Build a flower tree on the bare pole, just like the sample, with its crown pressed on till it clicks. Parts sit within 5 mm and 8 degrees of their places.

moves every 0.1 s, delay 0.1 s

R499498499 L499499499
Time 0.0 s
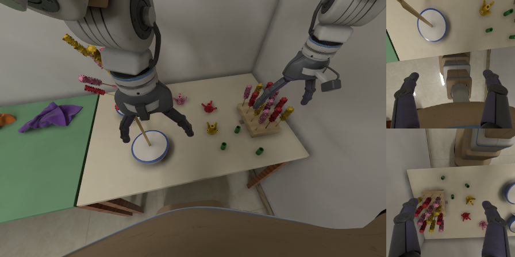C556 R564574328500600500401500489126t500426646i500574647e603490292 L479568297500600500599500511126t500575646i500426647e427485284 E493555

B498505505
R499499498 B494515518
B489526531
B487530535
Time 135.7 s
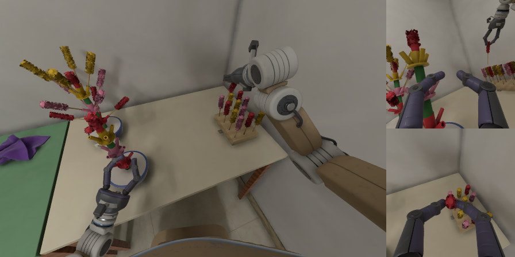C549 R536566368497558582600508498014t500484645i500515646e578578297 L450600311528455585596522480023t500520646i500481647e422600198 E494549

R458508471509484496500 L535516537495502498500
R456510471508483495500 L530516537493502498500
R455512472506483494500 L525514533494502498500
R454514472504484493500 L520512526495502499500
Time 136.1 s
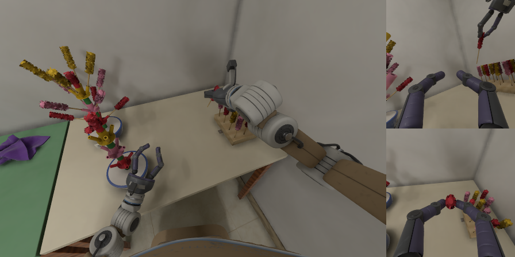C549 R518570357482547586598500520014t500484645i500515646e582580294 L464607326528459587596517477023t500520646i500481647e431605213 E494549

R454515473502484492500 L513507517496501499500
R455516475500484490500 L505502507
R455518476498485489500
R455518476497485489500
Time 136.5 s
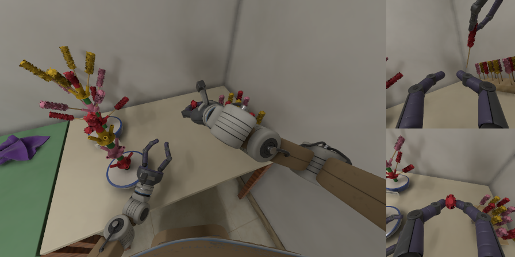C549 R499577346469549582590487542014t500484645i500515646e577580295 L469610333529462588596515475023t500520646i500481647e435606221 E494549

R455518477496485489500
R459517479496487489500
R466515482497489491500
R473512485498491493500
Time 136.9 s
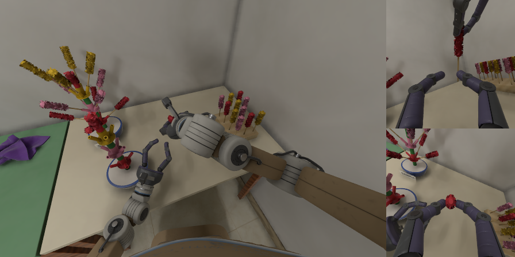C549 R480585337463559572577476559014t500484645i500515646e562585291 L469610333529462588596515475023t500520646i500481647e435606221 E494549

R482507490499494495500
R492502495499497498500
hold
hold
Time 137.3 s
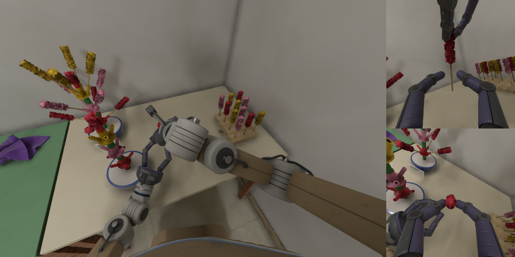C549 R474588334461562568571473565014t500484645i500515646e554586289 L469610333529462588596515475023t500520646i500481647e435606221 E494549

hold
L503495508499501500500t500497499i500503499
L506491516t500494498i500508497
R501499499 L508490520499501499500t500494500i500505500
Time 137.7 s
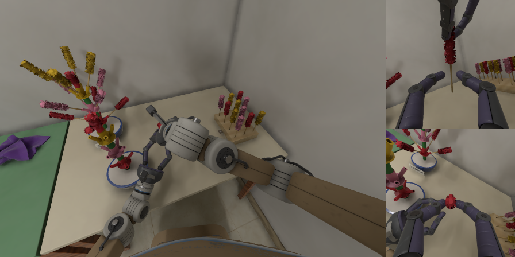C549 R474588334461562568571473565014t500484645i500515646e554586288 L470609335530463588595515474020t500519646i500482646e435606222 E494549

L507491518498500499500i500503501
L504493510t500497501i500502502
Lt500495500i500504500
Lt500495500i500505500
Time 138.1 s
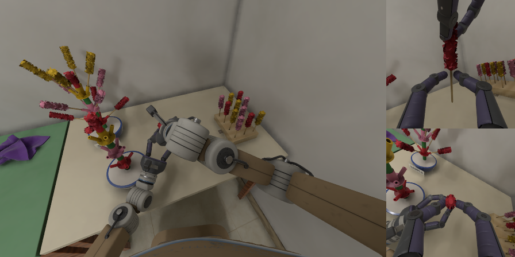C549 R474588334461562568571473565014t500484645i500515646e554586288 L472607341529464589596513474010t500513646i500487647e437606227 E494549

Lt500495500i500505500
Lt500495500i500505500
Rt500506498i500492497 Lt500498499i500502499
Rt500502499i500497499 Lt500496497i500507496
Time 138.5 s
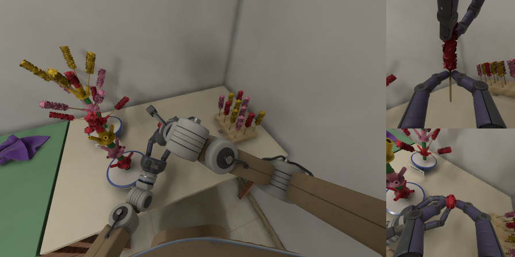C549 R474588334461562568571473565014t500484645i500515646e554586288 L472607341529464589596513474002t500508647i500490648e437606227 E494549

Rt500499500i500501500 Lt500493496i500512494
Rt500497500i500503500 Lt500491496i500513494
Rt500495500i500505500
Rt500494500i500506500
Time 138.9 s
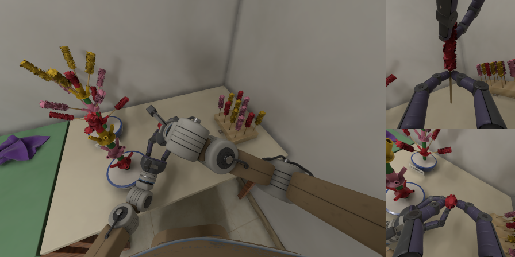C549 R474588334461562568571473565020t500481646i500518646e554586288 L472607341529464589596513474000t500508646i500492646e437606227 E494549

hold
Rt500498500 Lt500493497
R501497498t500494500i500507500
R503491493
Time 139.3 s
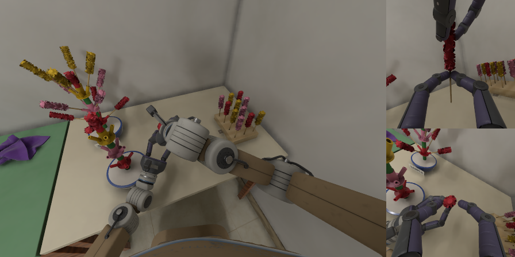C549 R474588334461562568571473565030t500476646i500523646e554586288 L472607341529464589596513474000t500507645i500492646e437606227 E494549

R508485488
R520483489500503502500
R533486495499507504500 L500499497500501500500
R542495505498510506500 L495500487497503499500
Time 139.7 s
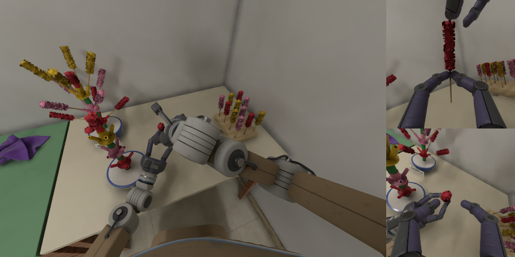C549 R480583330462561569573475563041t500471646i500528646e556586289 L472607341529464589596513474000t500507645i500492646e438606227 E494549

R548504513497512507500 L488501476493505498500
R549508517497513507500 L480501465490507497500
R548509520497514507500 L474499459489509496500
R545509525497514506500 L468497458488511494500
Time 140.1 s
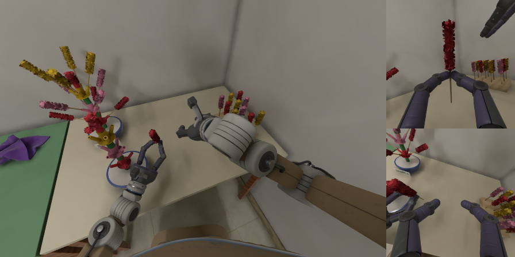C549 R500585336468561572585485550041t500471646i500529646e570589287 L465608330536474589593506464000t500507645i500492646e432606216 E494549

R542509530497515505500 L464494459488512492500
R538509534497516504500 L462491461489512490500e455483469
R536509537497517504500 L460489464490512490500
R535509541496517503500 L458487468490513489500
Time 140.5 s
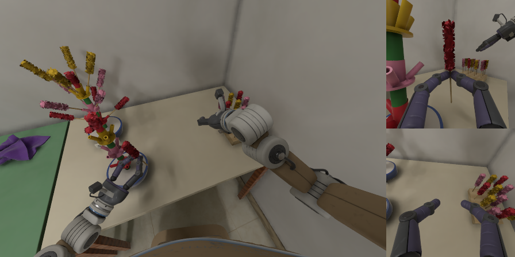C549 R518589350479563575595495531041t500471646i500529646e578592282 L450606313549485586585488449000t500507645i500492646e415600200 E494549

R532508542497517502500 L458486473491513488500
R529508543497517501500 L459488481491512489500
R527508544497517501500 L461490489490511489500
R525507544497516501500 L462492500488511489500
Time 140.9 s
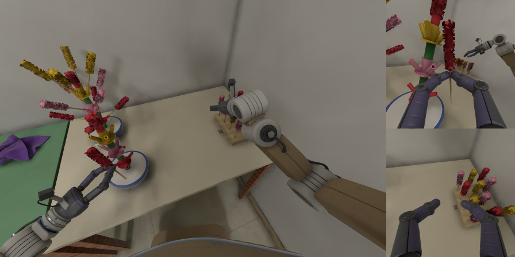C549 R532594368496567574600499507041t500471646i500529646e577590285 L433601303562489578572467438000t500507645i500492646e397590194 E494549

R521506540497514501500 L464494511487511490500
R518505533497512500500 L466496524486510491500
R513503524498509500500 L469499534485509492500
R508500513500505500500 L473501540485508493500
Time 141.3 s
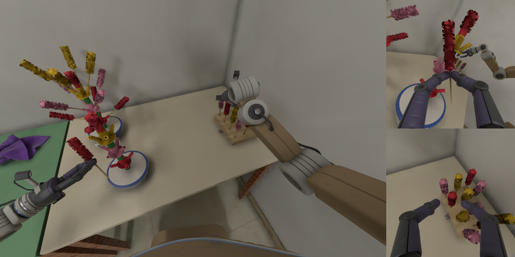C549 R541597384510571570599499487041t500471646i500529646e572584292 L418600309572494569555445438000t500507645i500492646e383585204 E494549

L476502544484507494500
L485503546483506495500
L493504546483504496500
L501507544487502498500
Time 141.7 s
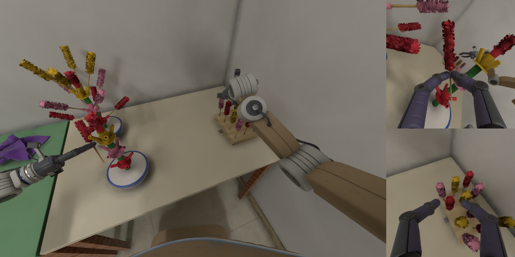C549 R542597386511570570599500484041t500471646i500529646e572582294 L410602328579502561542426448000t500507645i500492646e374580230 E494549

L506510539492501499500e511492557
L507510531e514492550
L506508522e512491538
L503504510e506494520
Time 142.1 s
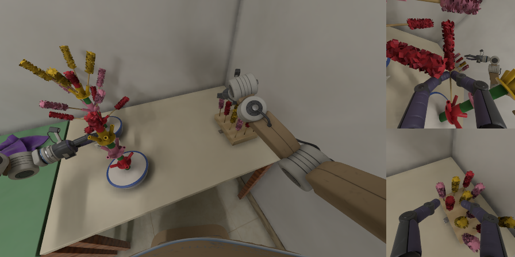C549 R542597386511570570599500484041t500471646i500529646e572582294 L412607343580506559540420455000t500507645i500492646e377576253 E494549

L501500502
hold
hold
hold
hold
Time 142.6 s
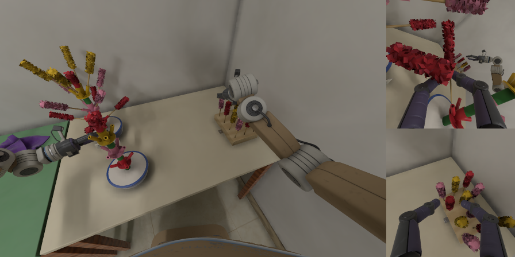C549 R542597386511570570599500484041t500471646i500529646e572582294 L412608345580507560540420455000t500507645i500492646e378575257 E494549

L503497498
L504497498
hold
hold
R501499499
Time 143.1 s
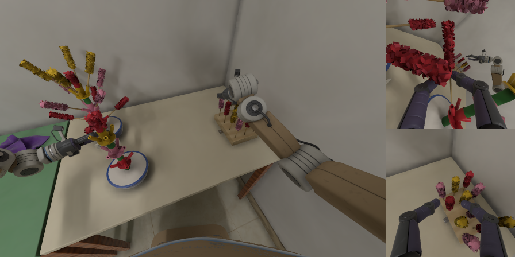C549 R542597386511570570599500484041t500471646i500529646e572582294 L412608345580507560540420455000t500507645i500492646e378575257 E494549

hold
R501503500t500501500i500498500 L502498497
R502512503t500505499i500492498 L503500496
R502519506t500501500i500498500 L504501495
R502522507500500501500t500504499i500494499 L505500495
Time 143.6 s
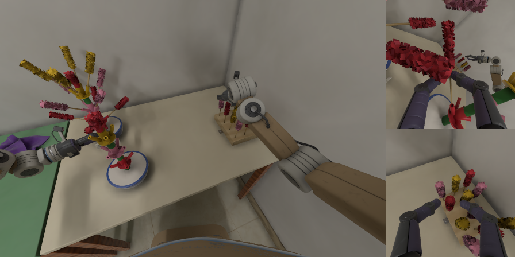C549 R542601387511570570599499484035t500473645i500525645e571583293 L413609344580507560541420455000t500507645i500492646e378576256 E494549

R502521506t500503501i500498501 L505501495
R502518505i500497501 L505502494
R502511503t500503501i500497501 L506503492500499499500
Rt500505500i500496500 L505504490500497497500
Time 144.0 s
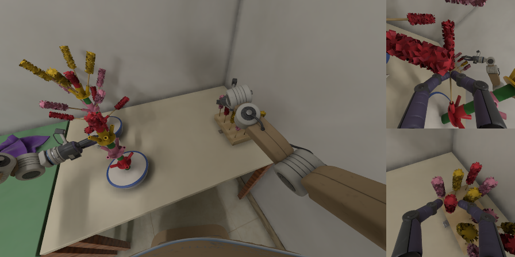C549 R543610390511571570599500484029t500476646i500522646e568584292 L414610343580507560541420455000t500507645i500492646e378578254 E494549

R501500499t500505500i500495500 L504505490501495495500
Rt500505500i500495500 L504506489501494495500
Rt500501499i500498499 L504506490501495496500
Rt500504498i500493497 L504505491500496497500
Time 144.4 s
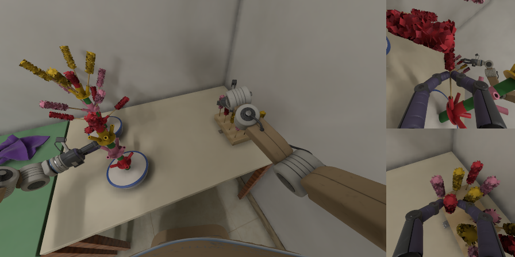C549 R543610390511570570599500484022t500480647i500519647e568585291 L415613339576502565538418458000t500507645i500492646e381584247 E494549

R501496499t500507497i500488496 L503502494500497497500
R501489499t500509497i500488496 L503500496
R502483498 L502500497
R502479498t500509497 L503500497
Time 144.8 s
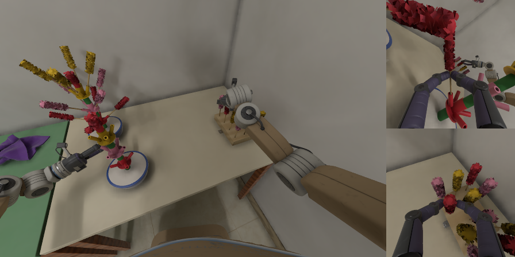C549 R543608390511570570599500484019t500481646i500517646e568584292 L416615337573499568537417459000t500507645i500492646e383588242 E494549

R501478498
R501480498i500489496
R501485499
hold
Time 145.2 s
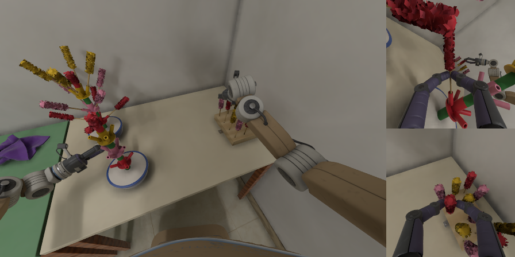C549 R543600390511570570599500484016t500483645i500516645e569582294 L416615337573499568537417459000t500507645i500492646e383588242 E494549

hold
hold
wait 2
R492498491 Lt500495497i500509496
R483493484501499500500 Lt500498499i500503499
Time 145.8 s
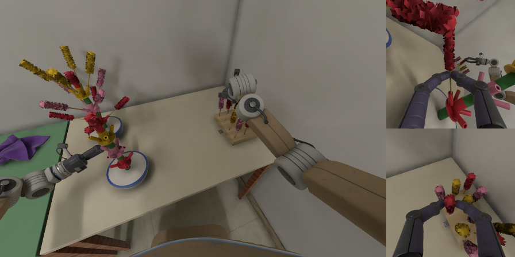C549 R543599390511570570599500484015t500483645i500515645e569582294 L416615337573499568537417459000t500507645i500492646e383588242 E494549

R482478482505496498500 Lt500501500i500499500
R487462486510492497500 Lt500503500i500497500
R492454489512489497500 Lt500505500i500495500
R494451490513487497500 L500498498t500512500i500489500
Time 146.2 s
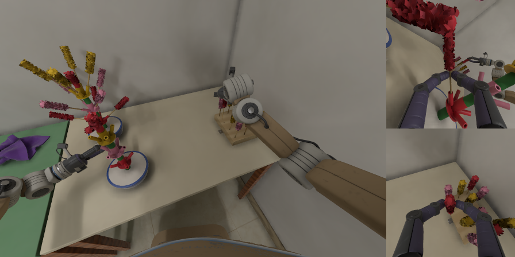C549 R536591384508565576600499490015t500483645i500515645e573581295 L416615337573499568537417459002t500509646i500490646e383588242 E494549

R494456490514487496500 L493497493t500509500i500491500
R493465490514487496500 L486497487
R494475491514487496500 L483499480502501501500t500501500i500499500
R494482491515487496500e514512487 L484501473503502502500
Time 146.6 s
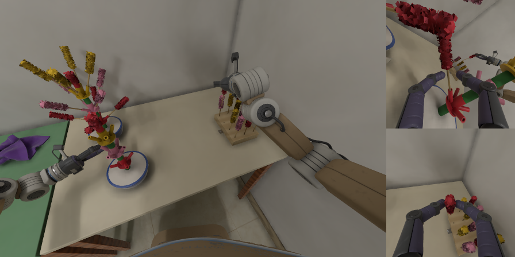C549 R532573380496549587599493508015t500483645i500515645e578581294 L413615334573499568537417459022t500519646i500481646e382587240 E494549

R494490491514488496500e517512484 L492499468
R494495491514488497500e515514482 L501496466500500500500
R495498491514488497500e514514480 L504494470499499499500
R495501492512489497500e515511482 L504494478499498498500
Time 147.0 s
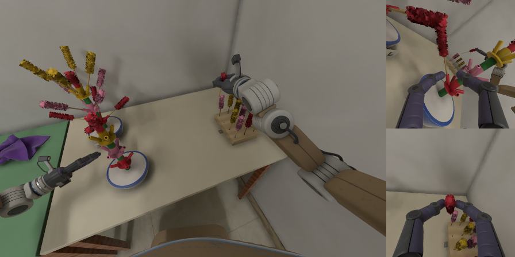C549 R529567377482530593596484524015t500483645i500515645e585586288 L409615322574499567538418457021t500519646i500481646e379586230 E494549

R495503493510490497500 L502495488
R496504495508492498500
R499502497505495499500 L501498499
hold
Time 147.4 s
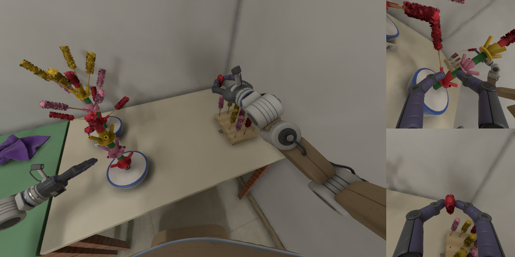C549 R526568375469517594591475534015t500483645i500515645e591589282 L409614317573499568538417458021t500519646i500481646e380587223 E494549

hold
hold
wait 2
L501499500
R502499499
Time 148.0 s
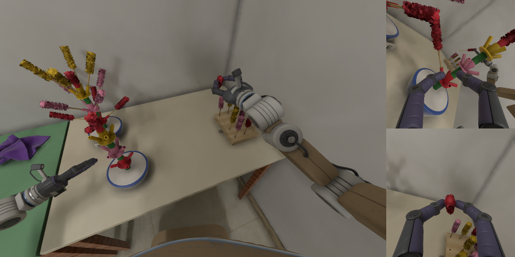C549 R526568375468516593590475535015t500483645i500515645e592589281 L409614316573499568537417458021t500519646i500481646e380587223 E494549

hold
hold
hold
B502500504
B506501518
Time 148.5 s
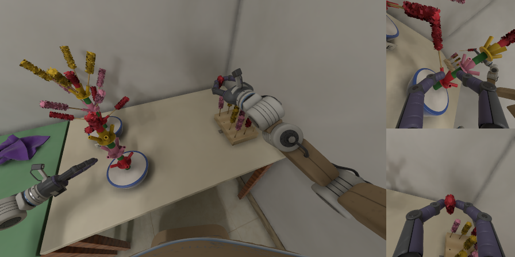C549 R526568375468516593590474535015t500483645i500515645e592589281 L409614317573498568537417458021t500519646i500481646e380587223 E494549

B511503536
L500499500499500500500 B516504551
Rt500508498i500492498 B519505559
B520505561
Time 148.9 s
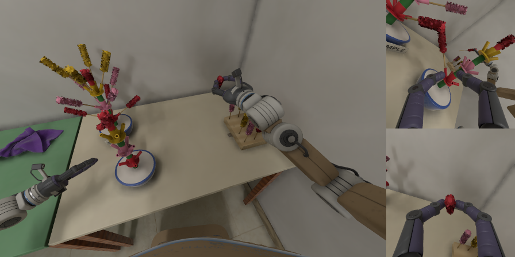C549 R526569375468516593590475535015t500483645i500515645e591589281 L409614317573499568537417459021t500519646i500481646e380587224 E494549

B518504555
Ri500489496 B514503543
R502498498 B508502524
hold
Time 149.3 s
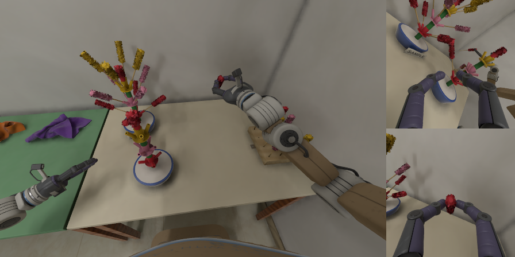C549 R526569375468516593590475535015t500484645i500516646e592589280 L409614316573499568537417459021t500519646i500481646e381587222 E494549

hold
hold
hold
hold
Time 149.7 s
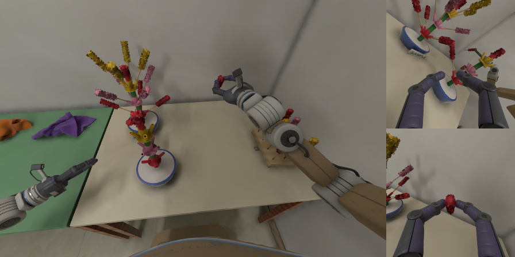C549 R526568375468516593590474535014t500484646i500515646e592589281 L409614317573499568537417459021t500519646i500481646e380587223 E494549

hold
hold
Rt500508497i500489497
R501495499e492502497 L501495499e501498503
R501489499e484501492 L501488499e502492504
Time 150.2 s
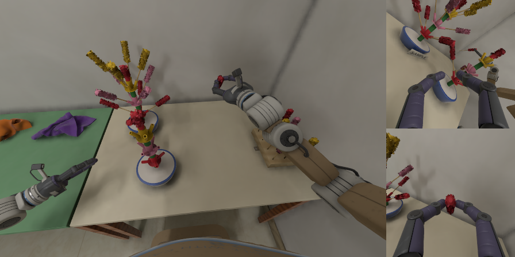C549 R526568375468516593590475535014t500484646i500515646e592589281 L409614317573499568537417459021t500519646i500481646e380587223 E494549

R501482499e481495490 L501481499e503485504
R501476499e481490491 L501476499e503481504
R501472499e480486494 L501471499e503480502
R501473499e483485495 L501472499e502480502
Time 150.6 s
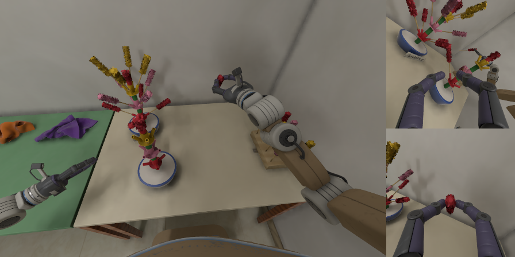C549 R526568375468516593590474535014t500484646i500515646e585594278 L409613317573499568537417459021t500519646i500481646e381588224 E494549

R502476499e487484495 L502476499e501480503
R502477499e488483496 L501477500e501480503
R501477499e488483496 L501476499e501480503
R501478499e489482496 L501477499e501480503
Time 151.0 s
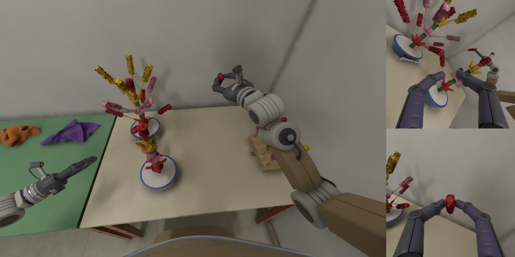C549 R526566376468516593590475535014t500484646i500515646e578596276 L409612318573499568537417459021t500519646i500481646e382589225 E494549

R501479499e490482496 L501478499e501480503
R501479499e489482496 L502478499e501480503
R501479498e489482496 L502478499e501480503
R502478499e488482496 L501478499e501480504
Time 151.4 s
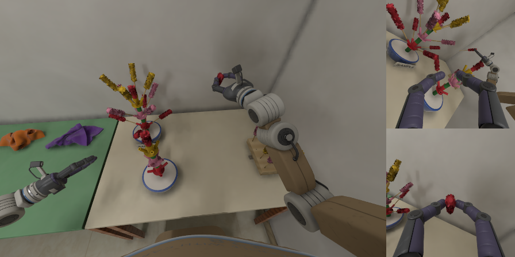C549 R526567376468516593590474535014t500484646i500515646e574598275 L409612318573499568537417459021t500519646i500481646e383590226 E494549

R502479499e486482495 L501479499e501480504
R502483499e486483493 L502483499e500480505
R501489499e486487492 L501488499e500484506
Re489495495
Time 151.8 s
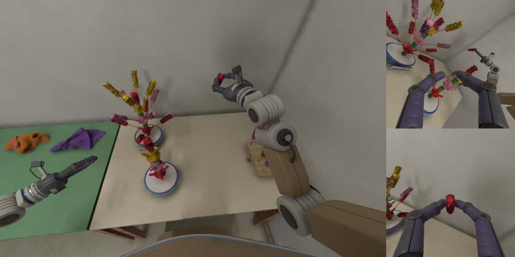C549 R526567376468516593590475535014t500484646i500515646e569599273 L409613318573499568537417459021t500519646i500481646e384590227 E494549

L501498499
hold
hold
hold
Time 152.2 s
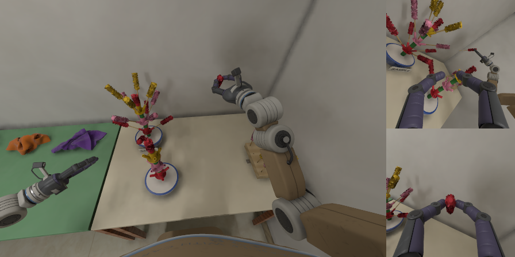C549 R526569376468516593590475535014t500484646i500515646e566600271 L409614318573499568537417459021t500519646i500481646e384590228 E494549

R500507490501496499500 L509496507503500503500t500510500i500490500
R498516481501491497500 L517494517505501507500
R495523476500487496500 L526491526507501511500
R491525476499484495500 L530490531509501513500
